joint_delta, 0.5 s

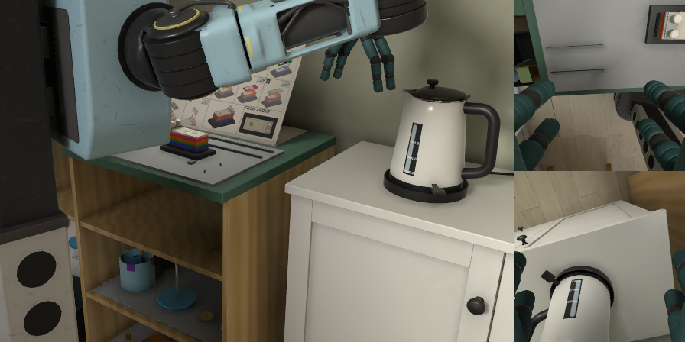R joints 110 36 -95 86 -74 98 141, 507 -160 260, 0 0 -100, 0 100 0, 112, tips 19 -66 131, 19 66 131, -19 66 131, -19 -66 131. L joints 117 101 -95 121 -83 111 -56, 324 432 228, 0 0 -100, 21 -98 0, 70, tips 18 43 131, 19 -43 131, -19 -43 131, -19 43 131. Torso joints 661. Base. Camera -339 -850 463, 62 71 -35, 76 -65 2

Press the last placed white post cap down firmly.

done
